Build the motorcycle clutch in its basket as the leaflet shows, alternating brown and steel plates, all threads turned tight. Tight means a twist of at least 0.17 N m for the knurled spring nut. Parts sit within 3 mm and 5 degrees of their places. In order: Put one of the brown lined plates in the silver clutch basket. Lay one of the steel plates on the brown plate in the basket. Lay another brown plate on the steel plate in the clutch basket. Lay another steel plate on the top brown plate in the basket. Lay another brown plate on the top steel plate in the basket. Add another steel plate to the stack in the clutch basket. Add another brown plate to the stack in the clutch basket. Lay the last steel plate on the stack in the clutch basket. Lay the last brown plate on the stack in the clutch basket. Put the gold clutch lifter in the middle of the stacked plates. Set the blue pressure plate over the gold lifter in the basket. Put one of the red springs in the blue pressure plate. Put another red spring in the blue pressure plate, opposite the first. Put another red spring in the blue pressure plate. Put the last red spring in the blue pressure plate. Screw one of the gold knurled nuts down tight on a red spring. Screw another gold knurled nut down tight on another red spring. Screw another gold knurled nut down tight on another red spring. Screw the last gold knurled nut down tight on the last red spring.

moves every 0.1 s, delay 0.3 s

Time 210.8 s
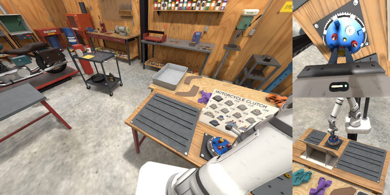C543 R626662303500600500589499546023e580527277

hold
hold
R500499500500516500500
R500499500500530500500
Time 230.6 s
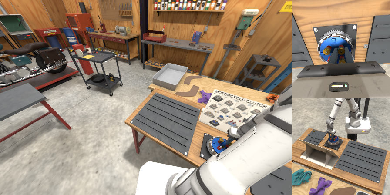C543 R632660314500600500573500432025e583530281

R500500500500475500500
R500500500500453500500
R500500500500442500500
R500500500500441500500
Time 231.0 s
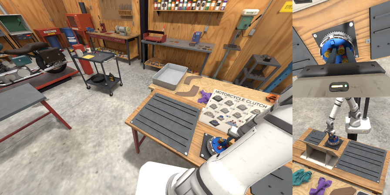C543 R632660314500600500576500435032e583530281

R500500500500440500500
R500500500500440500500
R500500500500440501500
R500499500500440501500
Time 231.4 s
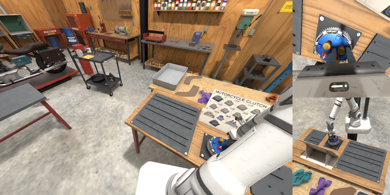C543 R632660314500600500599500511032e583530281

R500500500500440501500
R500500500500440500500
R500500500500440500500
R500500500500440500500
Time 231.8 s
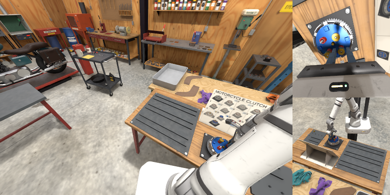C543 R632660314500600500556500583032e583530281

R500500500500440501500
R500500500500439501500
R500499500500439500500
R500499499500440500500
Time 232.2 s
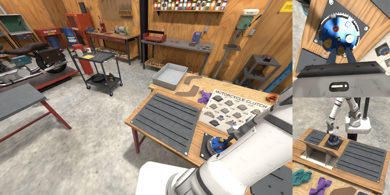C543 R632660314500600500472500596032e583530281

R500500500500440500500
R500500500500440500500
R500500500500440500500
R500500500500440500500
